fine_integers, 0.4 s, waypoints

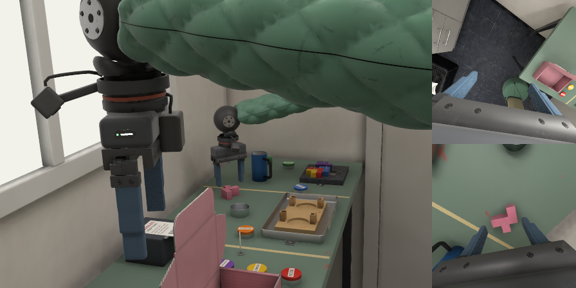R 715 -693 55, 0 0 -100, 86 51 0, 74. L 767 422 387, 0 0 -100, 0 -100 0, 110. Base. Camera 661 914 593, 6 -97 -25, -100 -5 -5
71530,-69281,5508,-15590,-27265,-41,7404,76680,42186,38668,-31410,-5,25,11000,0,0,0

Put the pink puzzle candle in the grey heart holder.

71840,-69296,3095,-15657,-27287,-30,7404,76784,42142,38620,-31422,-7,4,11000,-4,-7,-5
